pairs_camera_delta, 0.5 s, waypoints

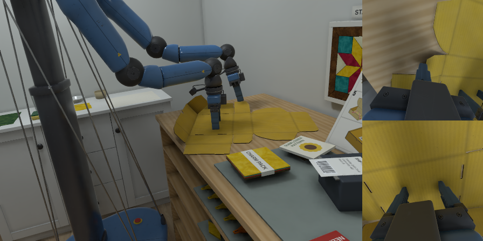R 144 7 1143, 11 94 33, -18 35 -92, 80. L 277 -101 1312, 31 94 15, -23 23 -94, 0. Base. Camera 419, -10 -94 -33

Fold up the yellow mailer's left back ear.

R: position x=-1 y=+15 z=+5 rotation rx=+0.2 ry=-0.7 rz=+0.4 grip=+1 | L: position x=-12 y=+2 z=-63 rotation rx=-15.6 ry=+4.1 rz=+4.8 | base forward=+0 left=+0 turn_left=+0.0
